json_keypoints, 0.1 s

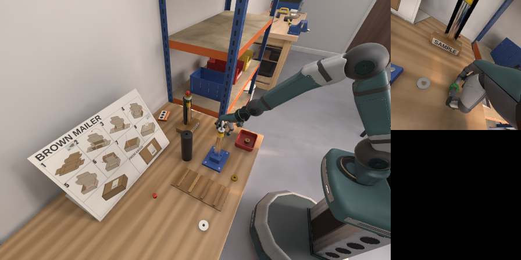R 618 -79 783, 7 16 -98, 92 -40 0, 9, tips 18 29 107, 18 62 108, 6 43 67. Base. Camera 526 598 1440, 24 -68 -70, -93 -36 3
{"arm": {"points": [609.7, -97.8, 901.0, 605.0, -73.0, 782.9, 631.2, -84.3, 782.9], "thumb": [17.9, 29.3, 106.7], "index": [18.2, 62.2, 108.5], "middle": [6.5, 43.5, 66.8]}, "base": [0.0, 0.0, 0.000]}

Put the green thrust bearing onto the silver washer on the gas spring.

{"arm": {"points": [609.2, -93.8, 932.9, 605.3, -69.4, 814.8, 629.5, -79.7, 814.8], "thumb": [16.9, 29.3, 105.7], "index": [18.2, 58.2, 106.0], "middle": [6.5, 44.5, 64.8]}, "base": [0.1, 0.0, 0.000]}
